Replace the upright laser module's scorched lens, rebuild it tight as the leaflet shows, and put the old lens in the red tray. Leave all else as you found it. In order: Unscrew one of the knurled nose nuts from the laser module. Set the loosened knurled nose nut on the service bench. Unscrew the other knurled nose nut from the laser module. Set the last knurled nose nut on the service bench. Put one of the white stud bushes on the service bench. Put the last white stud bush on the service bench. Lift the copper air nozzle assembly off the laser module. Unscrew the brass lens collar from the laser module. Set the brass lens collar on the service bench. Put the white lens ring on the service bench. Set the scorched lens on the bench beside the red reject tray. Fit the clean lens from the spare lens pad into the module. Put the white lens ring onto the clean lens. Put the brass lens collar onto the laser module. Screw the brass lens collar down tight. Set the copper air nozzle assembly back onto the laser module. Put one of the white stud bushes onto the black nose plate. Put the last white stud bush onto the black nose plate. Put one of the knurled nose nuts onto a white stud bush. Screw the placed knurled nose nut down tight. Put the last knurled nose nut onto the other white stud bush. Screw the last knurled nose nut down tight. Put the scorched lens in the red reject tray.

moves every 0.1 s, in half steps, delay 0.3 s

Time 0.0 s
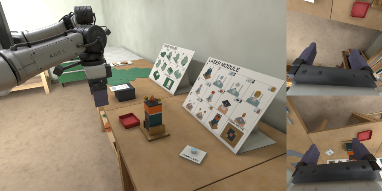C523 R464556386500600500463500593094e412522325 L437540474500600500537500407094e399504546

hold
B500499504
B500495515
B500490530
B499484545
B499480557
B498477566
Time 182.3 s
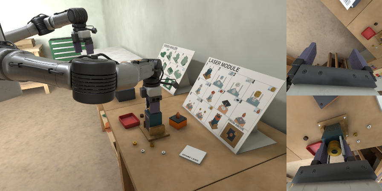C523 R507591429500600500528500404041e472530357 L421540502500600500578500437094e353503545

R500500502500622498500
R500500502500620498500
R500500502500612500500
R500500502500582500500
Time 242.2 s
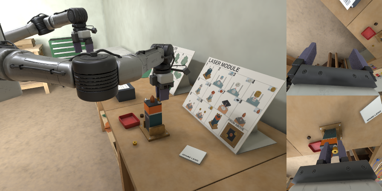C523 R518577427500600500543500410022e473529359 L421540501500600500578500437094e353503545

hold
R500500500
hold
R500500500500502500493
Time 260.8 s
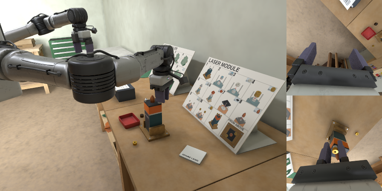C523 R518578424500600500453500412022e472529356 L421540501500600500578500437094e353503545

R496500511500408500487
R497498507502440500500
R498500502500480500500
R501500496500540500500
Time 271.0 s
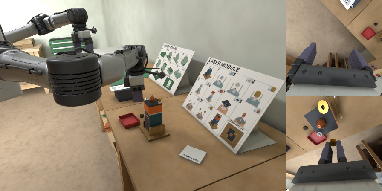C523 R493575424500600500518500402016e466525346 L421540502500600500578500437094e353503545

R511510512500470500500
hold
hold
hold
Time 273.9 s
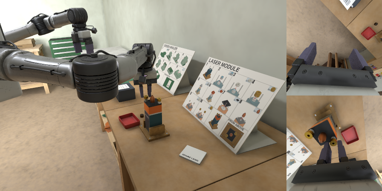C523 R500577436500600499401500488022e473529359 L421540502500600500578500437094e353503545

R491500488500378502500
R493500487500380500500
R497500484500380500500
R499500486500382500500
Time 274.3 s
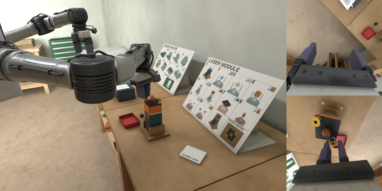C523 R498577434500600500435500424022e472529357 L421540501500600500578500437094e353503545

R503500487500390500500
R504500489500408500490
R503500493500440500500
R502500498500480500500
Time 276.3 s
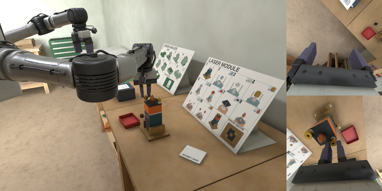C523 R500577436500600500401500489017e473529359 L421540502500600500578500437094e353503545

R491500488500380500500
R495500487500380500500
R497500486500378500500
R499500486500380500500
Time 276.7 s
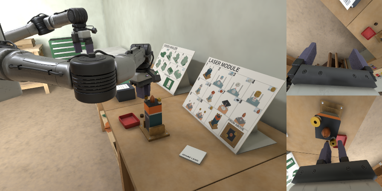C523 R498577434500600500435500424022e472529357 L421540502500600500578500437094e353503545

R501500487500392500500
R504500489500408500490
R503500493500440500500
R502500498500480500500
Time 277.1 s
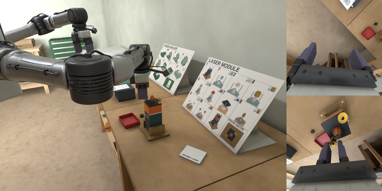C523 R497577432500600500507500400022e470528354 L421540502500600500578500437094e353503545

R499500504500540500500
R496500511500590500500
R497500515500616500500e506498511
R499500515500620500500
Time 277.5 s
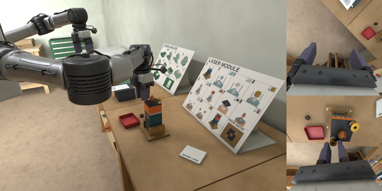C523 R498577430500600500558500418022e470528353 L421540502500600500578500437094e353503545

R503500516500620500494
R505500515500622500500
R509500512500622500500
R510500510500618500500
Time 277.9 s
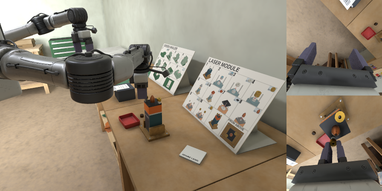C523 R497577432500600500487500401016e471528355 L421540501500600500578500437094e353502545

R512500508500608498500
R511500506500592500510e505496505
R509500502500560500506
R504500501500528500500
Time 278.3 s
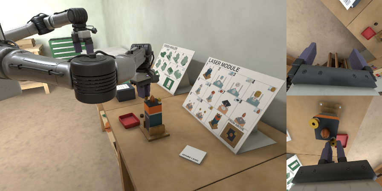C523 R499577435500600500416500446016e472530358 L421540501500600500578500437094e353502545

R502500502500510498500
hold
hold
hold
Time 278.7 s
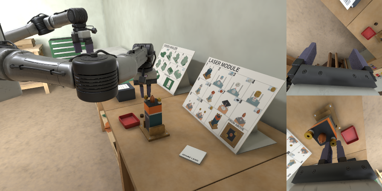C523 R500577435500600500400499490016e473529359 L421540501500600500578500437094e353503545

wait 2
R493500497500450500500
R487500495500402502500
R486500493500380502500
R490500490500380500500
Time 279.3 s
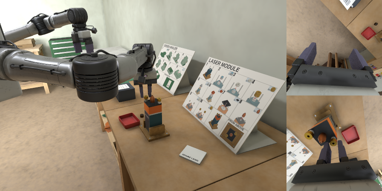C523 R501577436500600500400500492022e473529359 L421540502500600500578500437094e353503545

R491500488500380500500
R493500487500380500500
R497500486500378500500
R501500485500380500500
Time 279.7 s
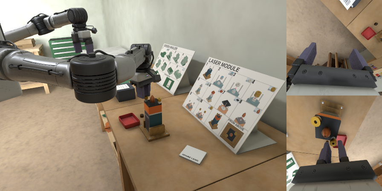C523 R498577434500600500435500424022e472529357 L421540502500600500578500437094e353503545

R503500485500392500500
R504500489500408500490
R503500493500440500500
R502500500500480500500
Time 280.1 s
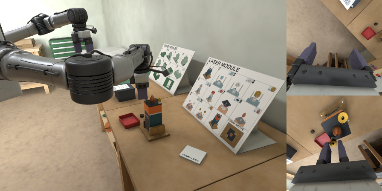C523 R497577431500600500517500402022e470528354 L421540502500600500578500437094e353503545

R499500504500540500500
R496500511500590500500
R497500513500616500500
R499500515500620500500e507498513 Le500502500
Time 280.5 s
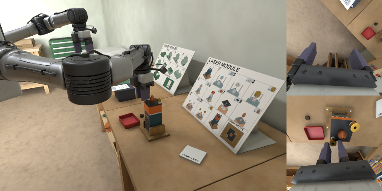C523 R498577430500600500558500418021e470528353 L421540502500600500578500437094e353503545

R503500516500620500493
R505500515502622500500
R509500512500622500500
R510500510500618500500
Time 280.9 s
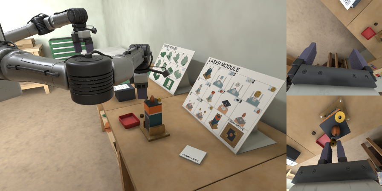C523 R497577432500600500498500400017e471528355 L421540502500600500578500437094e353503545

R512500508500608500500
R511500506500592500510
R507500503500560498505
R502500502500520498500
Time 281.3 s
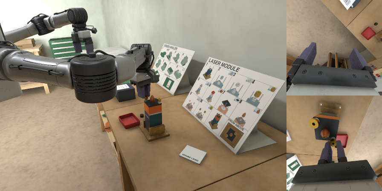C523 R499577435500600500416500446017e472529358 L421540501500600500578500437094e353503545

R496500499500460500500
R489500496500410500500
R486500493500384500500
R488500490500380500500
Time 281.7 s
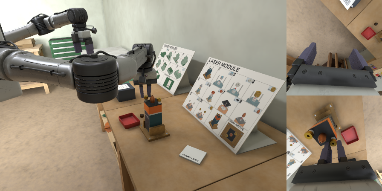C523 R500577436500600499401500488023e473530359 L421540501500600500578500437094e353503545

R491500488500378500500
R495500487500378500500
R497500484500380502500
R499500486500382502500
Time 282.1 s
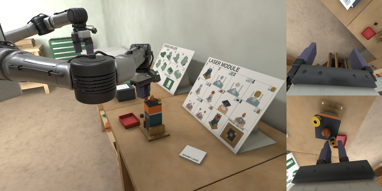C523 R498577434500600500435500424022e472529357 L421540502500600500578500437094e353503545

R503500487500390500500
R506500489500408500490
R505500493500440500500
R502500498500480500500
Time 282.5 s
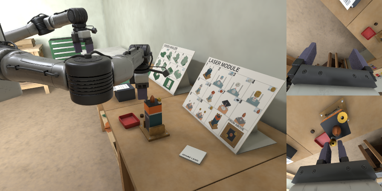C523 R497577431500600500517500401022e470529354 L421540502500600500578500437094e353503545

R497500505500540500500e502494502
R494500511500590500500
R497500515500616500500
R499500515500620500500
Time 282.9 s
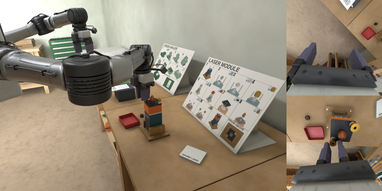C523 R498577430500600500558500418021e470528353 L421540501500600500578500437094e353503545

R503500516500622500493
R507500515500622500504
R509500512500620500500e509500512
R512500510500618500500e506496511
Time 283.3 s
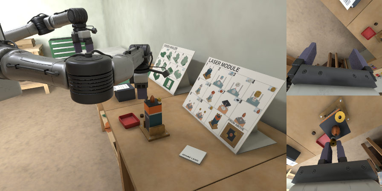C523 R497577432500600500487500401016e471528355 L421540502500600500578500437094e353503546

R512500508500608500500
R511500504500592498510
R509500502500560498506
R502500502500520500500
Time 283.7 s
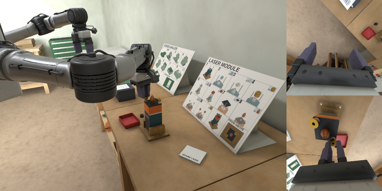C523 R499577435500600500416500446016e472529358 L421540502500600500578500437094e353503545

R494500499500460500500
R489500496500410500500
R488500492500384500500
R488500490500380500500
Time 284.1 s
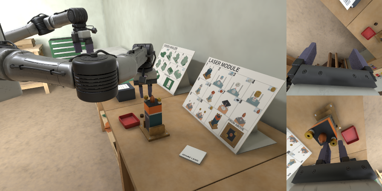C523 R500577436500600500401500488022e473529359 L421540502500600500578500437094e353503545

R491500488500380500500
R493500487500378500500
R497500486500378500500
R501500485500382500500
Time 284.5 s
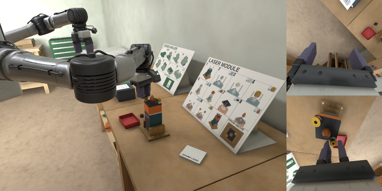C523 R498577434500600500435500424022e472529357 L421540502500600500578500437094e353503545

R503500485500392500500
R504500489500408500490
R503500493500440500500
R502500498500470500500
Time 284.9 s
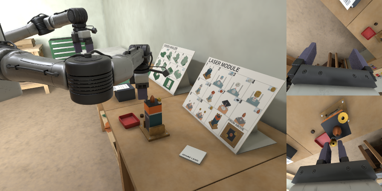C523 R497577431500600500517500401022e470528354 L421540502500600500578500437094e353503545

hold
hold
hold
R500500500500500500493
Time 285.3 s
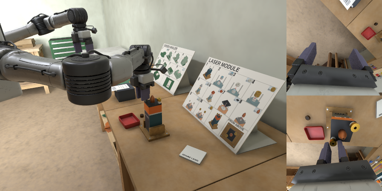C523 R498577430500600500560500420017e470528353 L421540502500600500578500437094e353503545

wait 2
R497500505500548500500
R496500511500598500500
R497500515500620500500e508500510
R499500515500620500500e507500513
R503500516500622500500e510500516
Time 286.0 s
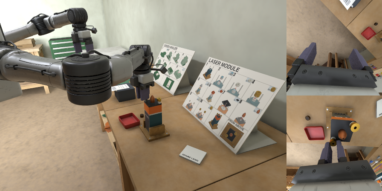C523 R498577430500600500550500414017e470528353 L421540502500600500578500437094e353503545

R507500515500622500500
R509500512500620500500
R512500510500618500500
R512500508500608500500
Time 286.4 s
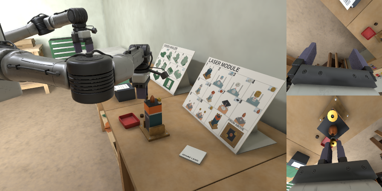C523 R497577433500600500466500406017e471528356 L421540502500600500578500437094e353503545

R511500504500592500510
R509500502500560500505
R502500502500520500500
R496500499500460500500
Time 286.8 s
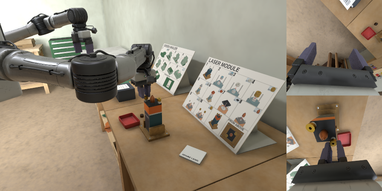C523 R499577435500600500407500463017e472529358 L421540501500600500578500437094e353503545

R489500496500408500500
R488500492500384500500
R488500490500380500500
R491500488500380500500
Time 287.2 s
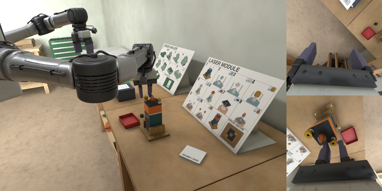C523 R500577436500600500403500477027e473530359 L421540502500600500578500437094e353503545

R493500487500380500500
R497500486500378500500
R501500485500380500500
R503500485500390500500
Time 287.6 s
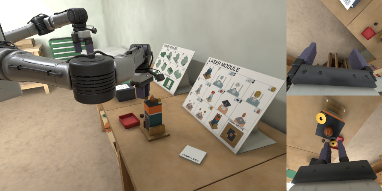C523 R498577434500600500453500412022e471529356 L421540502500600500578500437094e353503545

R504500489500408500490
R503500493500440500500
R502500498500480500500
R499500504500540500500
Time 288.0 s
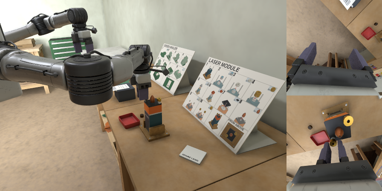C523 R498577431500600500535500406022e470528354 L421540502500600500578500437094e353503545

R496500511500592500500e506496507
R497500515500616500500e508496509
R499500516500620500494
R503500516500622500500
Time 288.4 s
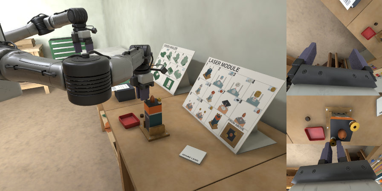C523 R498577430500600500555500417016e470528353 L421540502500600500578500437094e353503545

R507500515500622500500
R509500512500620500500
R512500510500618500500
R512500508500610500500
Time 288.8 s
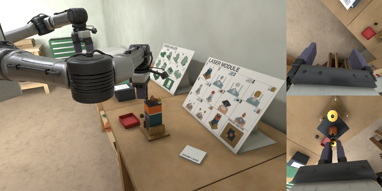C523 R497578433500600500466500406016e471528356 L421540501500600500578500437094e353503545

R511500504500594500510
R509500502500560500506
R502500502500520500500
R496500499500460500500
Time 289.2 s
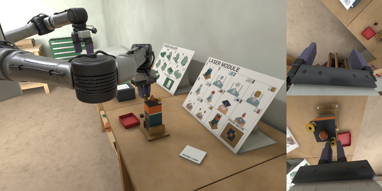C523 R499578435500600500407500464016e472530358 L421540502500600500578500437094e353503545

R489500496500408500500
R488500492500384500500
R488500490500380500500
R491500488500378500500e495490485
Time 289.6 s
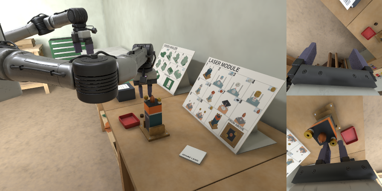C523 R500578436500600500401500486025e473530359 L421540501500600500578500437094e353503545

R493500485500378500500e492490483
R497498486502378500500e493492485
R501500485500382500500e495494487
R503500487500392500500
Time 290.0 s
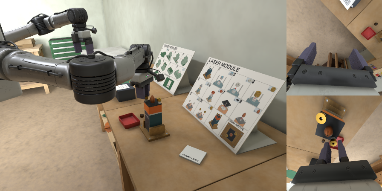C523 R498578434500600500453500412022e472529356 L421540502500600500578500437094e353503545

R504500489500408500490
R503500493500440500500
R502500498500480500500
R499500504500540500500
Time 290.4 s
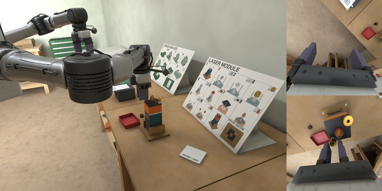C523 R497577431500600500535500406022e470528354 L421540502500600500578500437094e353503545

R496500511500590500500
R497500515500616500500
R499500515500620500500
R503500516500622500493
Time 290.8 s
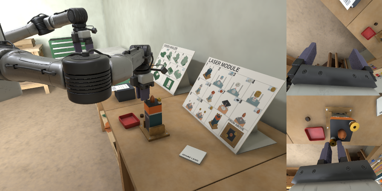C523 R498578430500600500548500413017e470528353 L421540502500600500578500437094e353503545

R507500515500622500500
R509500512500620500500
R510500510500618500500
R512500508500608500500e506498511
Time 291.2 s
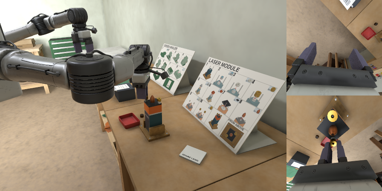C523 R497578433500600500466500406017e471529356 L421540502500600500578500437094e353503545

R511500504500592500510
R509500502500560500505
R504500501500528500500
R502500502500510500500
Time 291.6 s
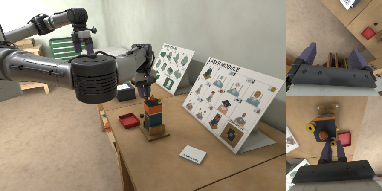C523 R499578435500600500407500463017e472529358 L421540501500600500578500437094e353503545

hold
hold
hold
hold
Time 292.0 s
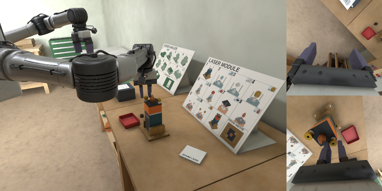C523 R501578436500600500400500492022e473529359 L421540501500600500578500437094e353503545

hold
R493500497500450500500
R487500495500402500500
R486500493500380500500
R490500490500380500500
